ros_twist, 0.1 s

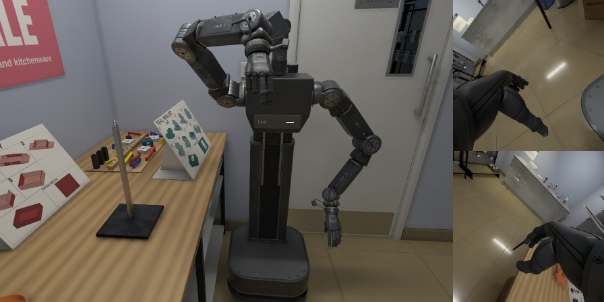R 551 -67 1231, 4 4 -100, 100 7 4, 36, tips 13 15 104, 20 63 105, 5 64 105, -8 34 56, -18 33 50. L 171 269 493, 0 0 -100, -100 0 0, 81, tips 13 10 103, 18 -89 104, 3 -90 105, -11 -90 102, -24 -88 86. Base. Camera 1235 -91 1386, -91 -10 -39, -10 99 -2

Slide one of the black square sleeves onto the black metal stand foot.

right_twist: {linear: {x: -0.110, y: -0.220, z: -0.006}, angular: {x: 0.25, y: -0.15, z: 0.31}}
right_gripper: {position: 0.036}
right_thumb: {thumb_x: 0.000, thumb_y: 0.000, thumb_z: 0.000}
right_index: {index_x: 0.000, index_y: 0.000, index_z: 0.000}
right_middle: {middle_x: 0.000, middle_y: 0.000, middle_z: 0.000}
right_ring: {ring_x: 0.000, ring_y: 0.000, ring_z: 0.000}
right_little: {little_x: 0.000, little_y: 0.000, little_z: 0.000}
left_twist: {linear: {x: 0.000, y: 0.000, z: 0.000}, angular: {x: 0.00, y: 0.00, z: 0.00}}
left_gripper: {position: 0.081}
left_thumb: {thumb_x: 0.000, thumb_y: 0.000, thumb_z: 0.000}
left_index: {index_x: 0.000, index_y: 0.000, index_z: 0.000}
left_middle: {middle_x: 0.000, middle_y: 0.000, middle_z: 0.000}
left_ring: {ring_x: 0.000, ring_y: 0.000, ring_z: 0.000}
left_little: {little_x: 0.000, little_y: 0.000, little_z: 0.000}
cmd_vel: {linear: {x: 0.000, y: 0.000}, angular: {z: 0.00}}
